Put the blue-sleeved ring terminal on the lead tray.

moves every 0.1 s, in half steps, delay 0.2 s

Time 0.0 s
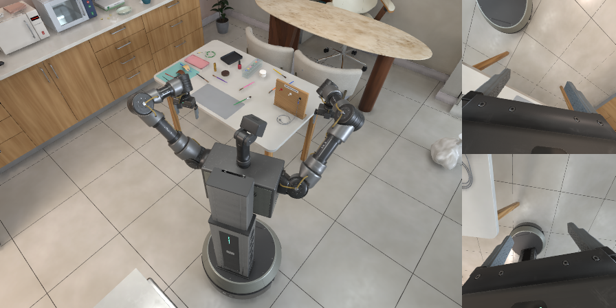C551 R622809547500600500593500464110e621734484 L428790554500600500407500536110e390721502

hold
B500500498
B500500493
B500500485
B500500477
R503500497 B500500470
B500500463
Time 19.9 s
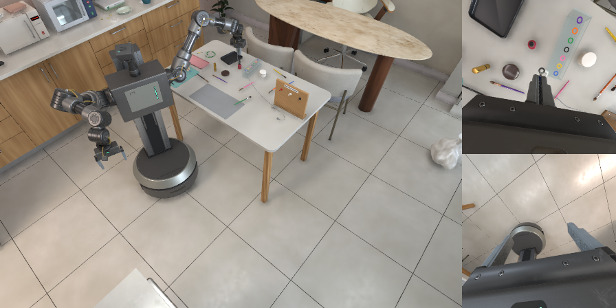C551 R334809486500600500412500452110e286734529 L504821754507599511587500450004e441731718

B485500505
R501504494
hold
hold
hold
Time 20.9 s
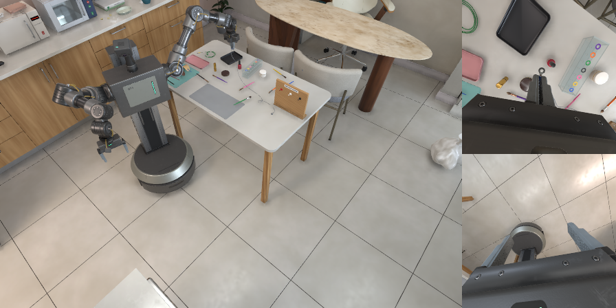C551 R334809498500600500415500448110e285734538 L492821773506599512589500454004e432731732

hold
hold
hold
hold
hold
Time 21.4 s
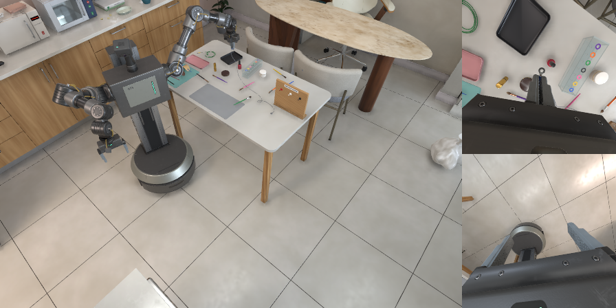C551 R334809498500600500415500448110e285734538 L492821773506599512589500454004e432731732

hold
hold
hold
hold
hold
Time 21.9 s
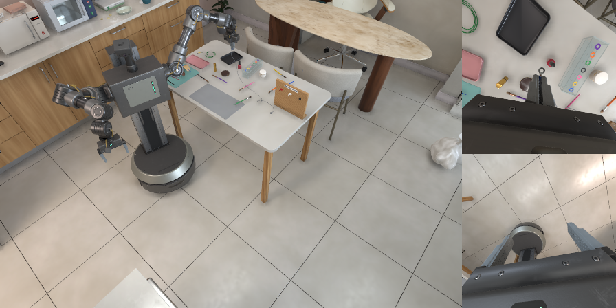C551 R334809498500600500415500448110e285734538 L492821773506599512589500454004e432731732

hold
hold
hold
hold
hold
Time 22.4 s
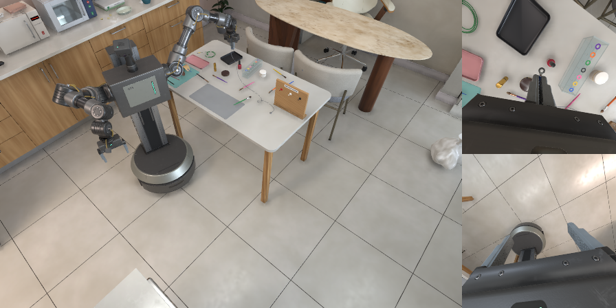C551 R334809498500600500415500448110e285734538 L492821773506599512589500454004e432731732

hold
hold
hold
hold
hold
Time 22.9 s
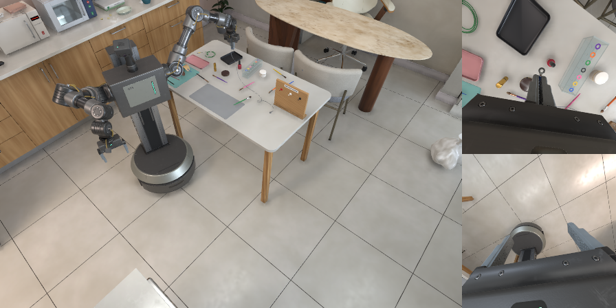C551 R334809498500600500415500448110e285734538 L492821773506599512589500454004e432731732

hold
hold
L496508509498496500500
L491518523496488501500
L485534542494478501500
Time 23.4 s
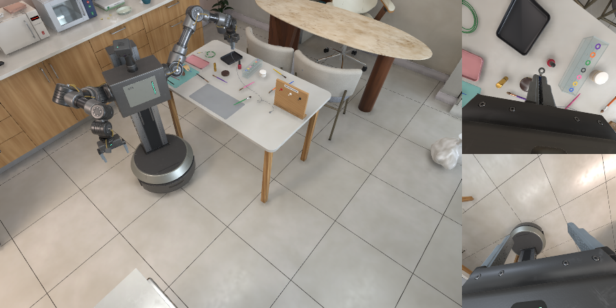C551 R334809498500600500415500448110e285734538 L492821773506599512589500454004e432731732

L480548558492470502500
L476558567490466502500
L473560572490462502500
L474558567490462502500
L476558563490462502500
